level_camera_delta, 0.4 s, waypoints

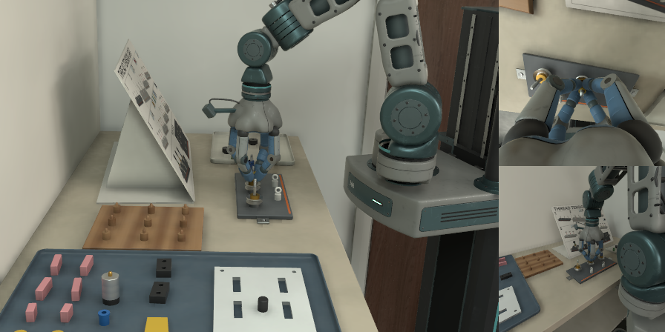R 25 448 1302, 0 100 0, 53 0 85, 8, tips 0 -13 158, 14 0 157, 0 14 158, -13 0 158. Base. Camera 504, 1 32 95, 100 -4 0

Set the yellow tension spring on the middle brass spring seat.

R500501500500500500492t500506497i492500496m500489494r510500495 B500500500
